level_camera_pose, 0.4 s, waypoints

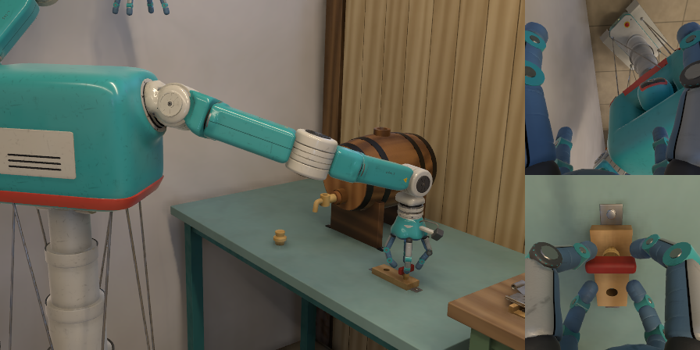R 356 648 1484, 1 100 2, -98 0 18, 42, tips 0 -27 123, 29 0 123, 0 28 123, -30 0 123. L -327 64 1824, 0 100 0, 97 0 -22, 126, tips 0 73 123, 73 0 123, 0 -73 123, -73 0 123. Base. Camera 705, 0 28 96, 100 -1 0
R589662621501600502402500518042t500500500i500500500m500500500r500500500 L418516706500600500597500478126t500500500i500500500m500500500r500500500 B500500500

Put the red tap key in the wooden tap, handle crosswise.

R589664621501600502402500518029t500508500i494500500m500493500r506500500
